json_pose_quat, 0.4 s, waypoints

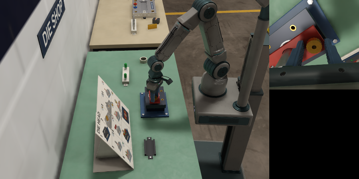R 399 151 110, 0 0 -100, 40 92 0, 40. Base. Camera 365 1414 1155, 9 -78 -62, -100 -9 -3
{"arm": {"position": [0.399, 0.151, 0.110], "rotation": [0.002, 0.204, 0.979, 0.002], "gripper": 0.040}, "base": [0.000, 0.000, 0.000]}

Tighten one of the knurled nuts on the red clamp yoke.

{"arm": {"position": [0.400, 0.151, 0.111], "rotation": [0.003, -0.271, 0.963, 0.001]}}
